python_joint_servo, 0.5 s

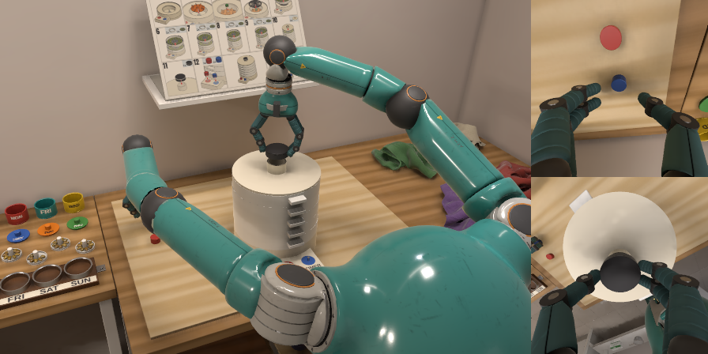R joints 136 24 -79 48 -67 105 -4, 527 48 298, 1 0 -100, -50 -87 0, 50, tips 0 -34 145, 12 33 147, -12 33 146. L joints 102 50 -83 34 -77 73 81, 716 342 59, 23 -7 -97, 25 97 -1, 52, tips 0 35 146, 12 -34 147, -12 -34 147. Torso joints 438. Base. Camera -452 499 874, 78 -34 -52, -39 -92 1
right.servo_j([2.368, 0.422, -1.375, 0.838, -1.177, 1.835, -0.064])
right.gripper.move(0.050)
right.move_thumb(0.000, -0.034, 0.145)
right.move_index(0.012, 0.033, 0.147)
right.move_middle(-0.012, 0.033, 0.146)
left.servo_j([1.787, 0.875, -1.444, 0.601, -1.347, 1.276, 1.412])
left.gripper.move(0.052)
left.move_thumb(0.000, 0.035, 0.146)
left.move_index(0.012, -0.034, 0.147)
left.move_middle(-0.012, -0.034, 0.147)
torso.move(0.438)
base.move(0.000, 0.000, 0.000)

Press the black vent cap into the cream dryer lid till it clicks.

right.servo_j([2.357, 0.430, -1.376, 0.862, -1.182, 1.817, -0.052])
right.gripper.move(0.036)
right.move_thumb(0.000, -0.025, 0.144)
right.move_index(0.012, 0.027, 0.146)
right.move_middle(-0.012, 0.027, 0.145)
left.servo_j([1.778, 0.863, -1.443, 0.584, -1.347, 1.269, 1.401])
left.gripper.move(0.041)
left.move_thumb(0.000, 0.028, 0.146)
left.move_index(0.012, -0.027, 0.147)
left.move_middle(-0.012, -0.027, 0.147)
